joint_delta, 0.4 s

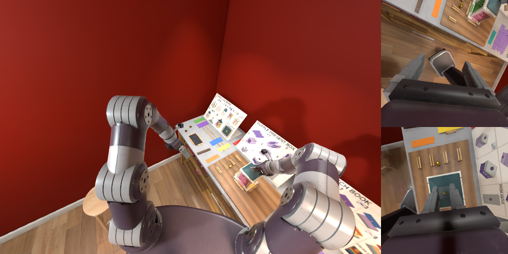R joints 30 31 51 74 64 30 51, 478 -319 208, 37 30 -88, 64 -77 1, 27. L joints 6 22 16 110 41 39 101, 430 135 345, 5 -41 -91, -63 -72 29, 94. Torso joints 888. Base. Camera 23 13 966, 70 13 -71, 18 -98 0

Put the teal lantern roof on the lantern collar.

R501510507489509498489473 B500500500
